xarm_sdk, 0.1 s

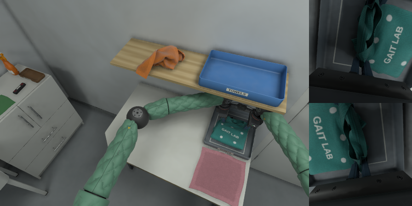R 944 -292 34, -3 16 -99, 100 0 -3, 8. L 945 -158 35, -3 -19 -98, -100 0 4, 8. Base. Camera 210 -90 1072, 53 31 -79, 42 -90 -7
right.set_servo_cartesian([944.4, -292.2, 33.6, -178.2, -9.1, 89.7])
right.set_gripper_position(63)
left.set_servo_cartesian([945.2, -158.0, 34.6, 178.0, -11.0, -89.7])
left.set_gripper_position(64)
base.move(0.0, 0.0, 0.0)

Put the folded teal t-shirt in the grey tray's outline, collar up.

right.set_servo_cartesian([945.5, -292.2, 32.6, -177.6, -9.1, 90.1])
right.set_gripper_position(44)
left.set_servo_cartesian([944.1, -157.3, 33.8, 177.9, -10.9, -89.2])
left.set_gripper_position(36)
base.move(0.0, -0.2, 0.0)
